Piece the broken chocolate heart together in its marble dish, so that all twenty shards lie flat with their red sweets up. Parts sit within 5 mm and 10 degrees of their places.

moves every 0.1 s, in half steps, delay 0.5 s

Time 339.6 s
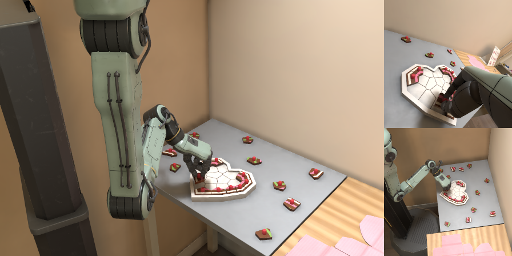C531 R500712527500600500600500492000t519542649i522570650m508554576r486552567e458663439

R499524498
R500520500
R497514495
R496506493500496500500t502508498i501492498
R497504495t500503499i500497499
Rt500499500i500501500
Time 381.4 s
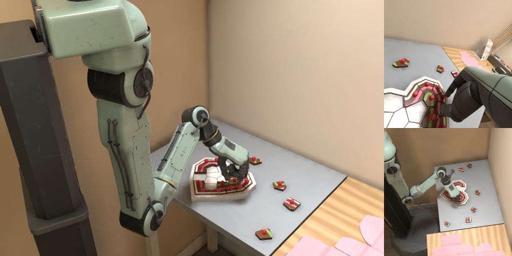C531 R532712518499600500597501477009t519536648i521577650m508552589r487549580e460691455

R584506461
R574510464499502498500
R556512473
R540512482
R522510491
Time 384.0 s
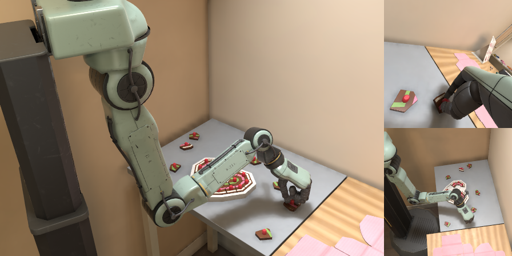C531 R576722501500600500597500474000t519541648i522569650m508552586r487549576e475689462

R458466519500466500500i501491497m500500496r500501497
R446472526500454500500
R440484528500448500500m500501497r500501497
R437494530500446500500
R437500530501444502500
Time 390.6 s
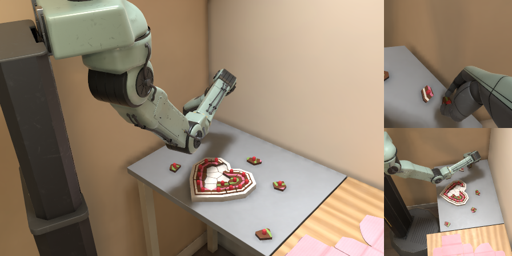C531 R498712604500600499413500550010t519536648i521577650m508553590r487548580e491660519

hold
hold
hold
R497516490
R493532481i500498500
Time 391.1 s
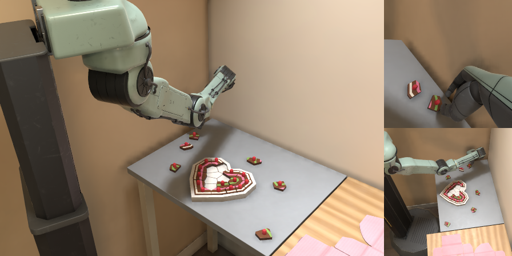C531 R498715614500600499410500543010t519536648i521577650m508553590r487548580e493650528

R494534483t500504500i500495500
R497522495i500495500
R500512500i501494500
R500506500t500503500i501494500
Rt500503500i501494500
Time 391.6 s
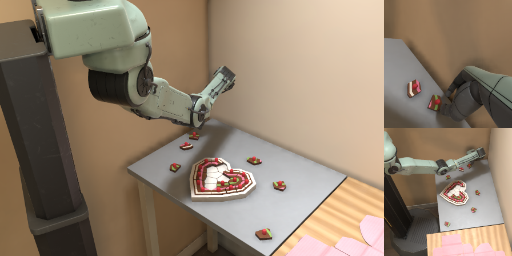C531 R497717612500600500410500543010t519536648i521577650m508553590r487548580e492653526

Rt500499501i501494500
Rt500502499i500496498
Rt501506498i501493497m500500497r500500498
R500502500t501512496i501491496m500499496r500500496
R500494500
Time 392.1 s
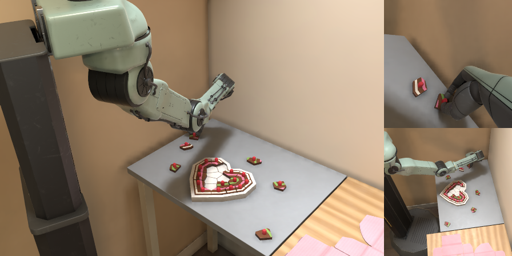C531 R497722611500600500410500543003t519539648i521570651m508553590r487548580e492653525

R500484500m500500496r500500496e499490498
R500472500m500500496r500500497e500474500
R500460500m500500496r500500497e500464500
R499450498m500500496r500501497e499464498
R499452498e499462498
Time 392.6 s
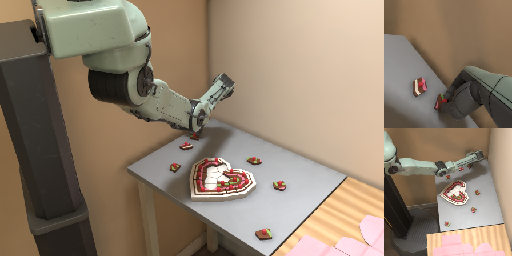C531 R497722611500600500410500543001t519540648i522567650m508552587r487548577e492653525

R500458500t502510498m500500496r500501497e500458500
R500460500e500458500
R500460500m500501497r500501497e500458500
R500460500e500458500
R500460500e500458500
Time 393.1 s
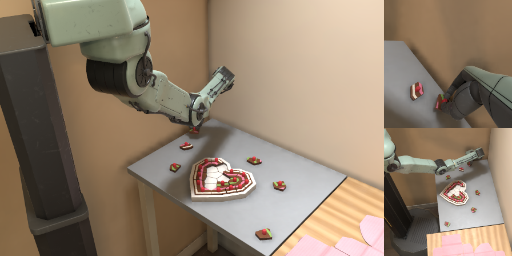C531 R497713611500600500410500543000t519540648i522568650m508552582r487549572e492647525

R500458500m500501499r500501499e500458500
R502458499e500458500
R502460499e500460500
R500462500e500462500
R500462500e500462500
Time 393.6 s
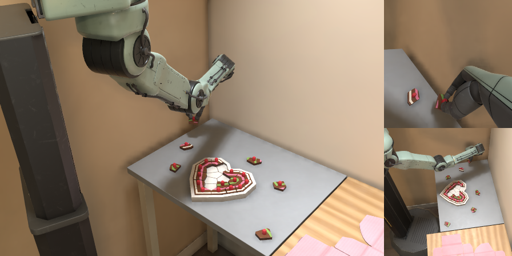C531 R497700611500600500410500543001t519540649i522568650m508553577r487550568e492633525

R500462500e500462500
R500462500e500462500
R500462500e500462500
R500464500e500462500
R500470500e500462500
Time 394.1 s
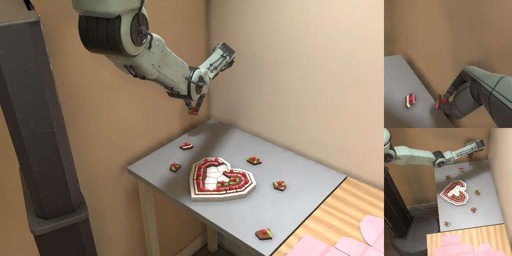C531 R497690611500600500410500543002t519540649i522568650m508554576r487551568e492624525

R499482498e500468500
hold
hold
hold
hold
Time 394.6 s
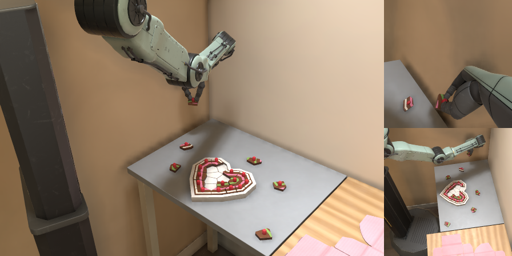C531 R497679611500600500410500543002t519540649i522568650m508554576r487551568e492612525

R500498500
R501498497500502500500
R503502492500510500500
R505506484500522500500
R510510475502534499500
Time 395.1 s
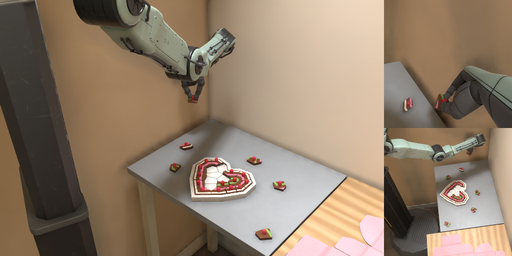C531 R497678611500600500410500543002t519540649i522568650m508554576r487551568e492610525

R510512468502542499500
R509514461500548500500
R511514461500552500500
R513516460500554500500
R513516460500554500500
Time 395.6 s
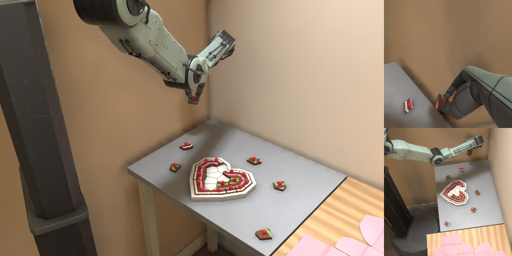C531 R498679609500600500415500553002t519540649i522568650m508554576r487551568e491615521

R511516461500554500500
R511516461500554500500
R511516461499554498500
R511516461499554498500
R511516461500554500500
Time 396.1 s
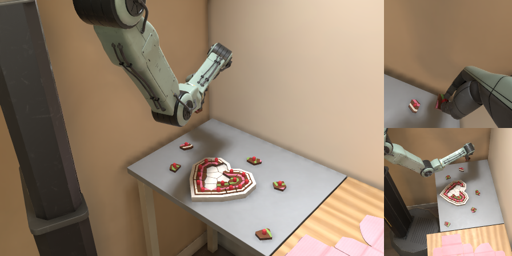C531 R501683597500600500454500589002t519540649i522568650m508554576r487551568e481635496

R511516461500554500500
R511516461499552498500
R511516461499552498500
R511516461499554498500
R511518461499554498500
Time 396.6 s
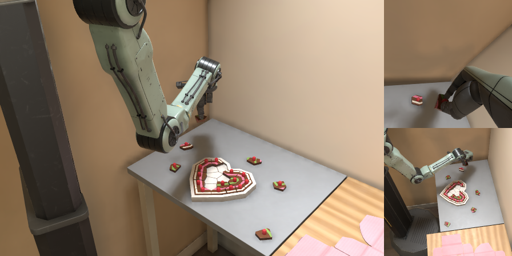C531 R504687587500600500500500600002t519540649i522568650m508554576r487551568e473642482

R512518462500554500500
R511516461500554500500
R511516461497554499500
R511518461497554499500
R512518462498554501500
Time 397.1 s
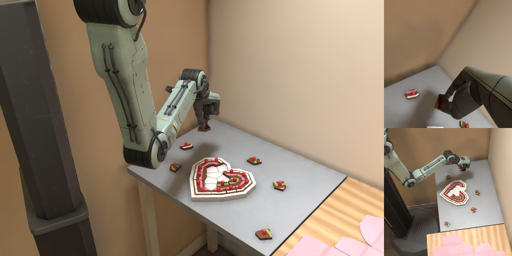C531 R508691576500600500550500587002t519540649i522568650m508554576r487551568e466645469

R511518461498554501500
R511516461497554499500
R511516461497554499500
R512516462498554501500t502511497i501492498
R512518462498554501500
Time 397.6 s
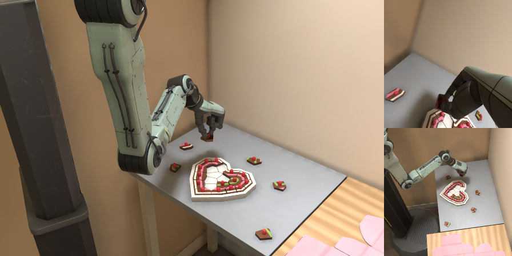C531 R511696564500600501589500546002t519540649i522568650m508554576r487551568e462646463

R511518461498556501500
R511518461498556501500
R513516460498554501500
R513516460498554501500
R511516461496554502500
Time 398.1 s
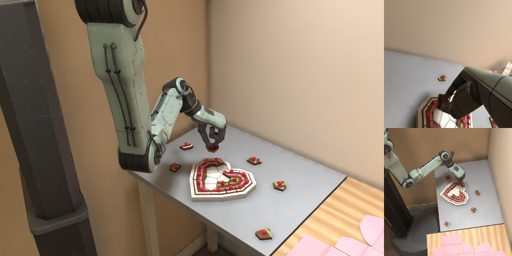C531 R515701553500600501600500496001t520541648i521569651m508554576r487551568e463646466

R512518462496554502500
R510522463498550501500
R510524468498546501500
R507520474498536501500
R506514481500524500500
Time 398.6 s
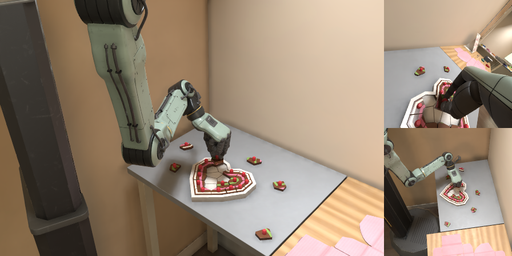C531 R518705543500600501587500451001t520541648i521569651m508554576r487551568e464645470

R504508491500514500500
R501506497
R500502500
hold
hold
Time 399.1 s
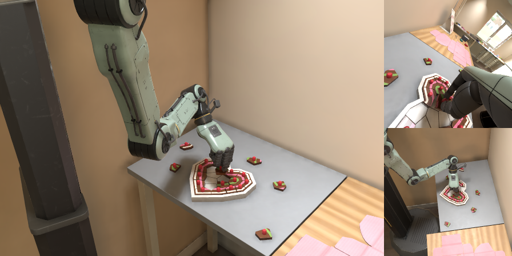C531 R520711534500600500558500419001t520541648i521569651m508554576r487551568e468644476

hold
R499512498500502500500
R500524500500504500500
R500524500
R500520500
R506512499500498500500
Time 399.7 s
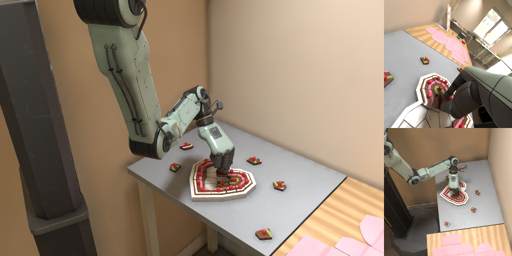C531 R521712533500600500556500417001t520541648i521569651m508554576r487551568e469644477

R510506497t501507498i501493498
R506504499500498500500t500502499i500497499
Rt500499500i500501500
R500498500
R500496500i500501500
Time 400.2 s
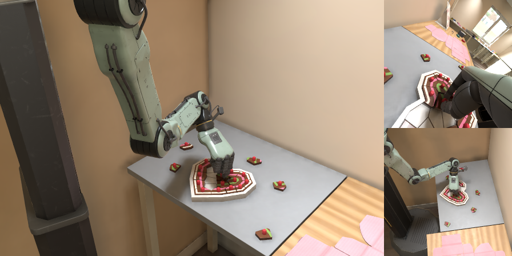C531 R521717533500600500555500416001t520541648i521569651m508554576r487551568e469643478

Rt500499500i500501500
Rt500497500i499503500
Rt500493500i499508499m500499503r500499503
Rt500495500i499507499m500499504r500498507
Rt500498500i499504499m500499509r500497508
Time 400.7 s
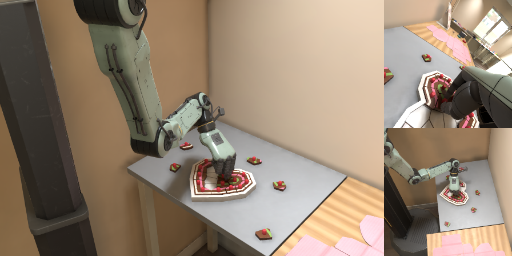C531 R522717533500600500556500417004t519540649i521570651m508554576r487551568e469643478

R500496500t500501500i500501500m500500506r500498508
R500482500m500500503r500499505
R502470499500498500500m500500503r500500503
R515472494500492500500i500499500r500500502
R534484492500486500500
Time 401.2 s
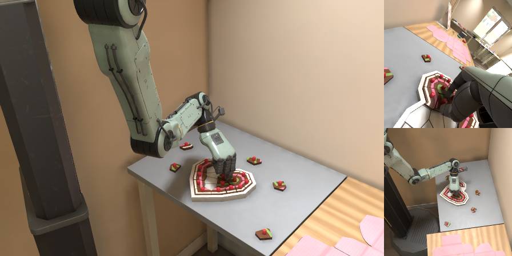C531 R522717533500600500556500417012t519534649i521577650m508553581r487549574e469643478

R558494486500476500500m499500503
R580498481500466500500
R590500478502462499500
R592500477501460497500m500500501
R595500478501460497500
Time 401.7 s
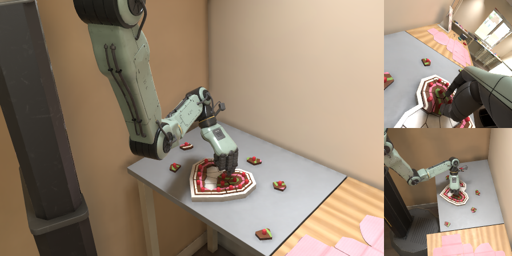C531 R526712532500600500561500420011t519535649i521577650m508553586r487548579e469644476

R593500479501460497500
R588504479501462497500
R580510481501466497500
R562512486501474497500
R543512491501482497500
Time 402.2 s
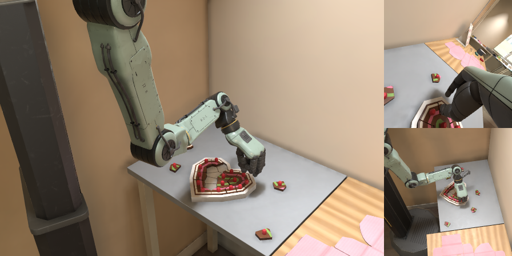C531 R550712526499600500584501446010t519535649i521577650m508552589r487548580e472645470

R524510494501488497500
R510506497
hold
hold
hold
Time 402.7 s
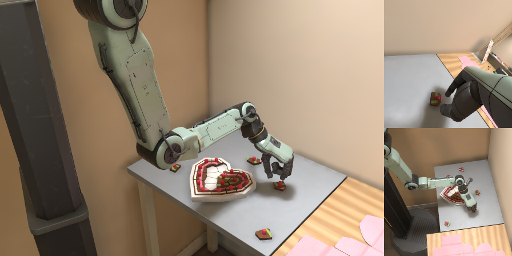C531 R568714522499600500596501471010t519535649i521577650m508552589r487548580e475644469

R504518512
R507534523t500502500i500499500
R505532518t500505500i500495500
R501522506
R500512500t500504500i500495500
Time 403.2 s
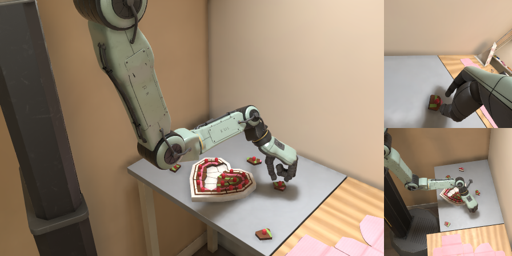C531 R570715522500600500597500474010t519535649i521577650m508552589r487548580e476644468

Rt500504500i501495500
R500500500t500504500i501495500
Rt500500499i500498500
Rt500504499i500496499r500500499
Rt501508497i501493497m500500497r500500497
